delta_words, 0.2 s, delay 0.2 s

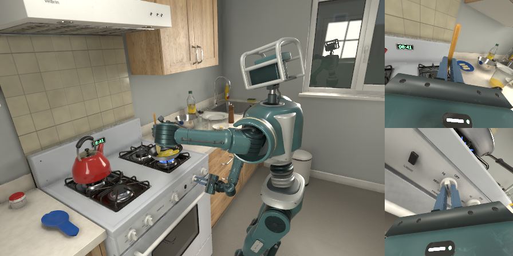R -13 743 1162, -83 0 55, 32 -81 48, 11. L -233 402 1205, -52 -1 86, 86 -1 52, 9. Base. Camera 1574, -2 33 94, 100 6 0

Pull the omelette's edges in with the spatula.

R tipaway 0 close 11 L left 4 down 8 near 28 tipnear 1 cw 13 close 9 B500500500
